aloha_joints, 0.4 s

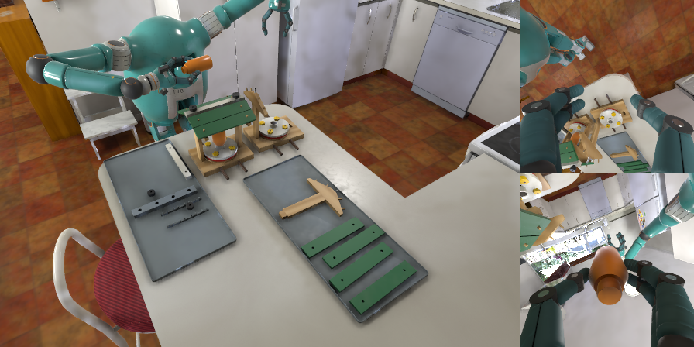R joints 98 92 -86 121 23 43 2, 388 -86 313, 0 100 0, -95 0 31, 44, tips 0 -31 145, 12 30 146, -12 31 146. L joints 136 101 -92 101 -54 109 82, 348 368 320, -2 -15 -99, 68 73 -12, 66, tips 0 42 145, 12 -41 147, -12 -40 147. Torso joints 471. Base. Camera 1431 -642 874, -55 47 -69, 65 76 0
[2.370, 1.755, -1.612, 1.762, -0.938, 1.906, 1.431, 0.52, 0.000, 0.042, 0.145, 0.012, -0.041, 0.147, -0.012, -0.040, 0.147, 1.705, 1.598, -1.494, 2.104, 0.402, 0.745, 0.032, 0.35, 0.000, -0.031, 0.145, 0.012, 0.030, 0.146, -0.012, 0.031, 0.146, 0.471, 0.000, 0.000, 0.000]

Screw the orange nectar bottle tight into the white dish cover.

[2.282, 1.769, -1.627, 1.795, -0.622, 1.591, 1.916, 0.54, 0.000, 0.044, 0.145, 0.012, -0.042, 0.147, -0.012, -0.042, 0.147, 1.699, 1.565, -1.483, 2.120, 0.415, 0.700, 0.019, 0.23, 0.000, -0.010, 0.139, 0.012, 0.014, 0.142, -0.012, 0.013, 0.142, 0.471, 0.000, 0.000, 0.000]
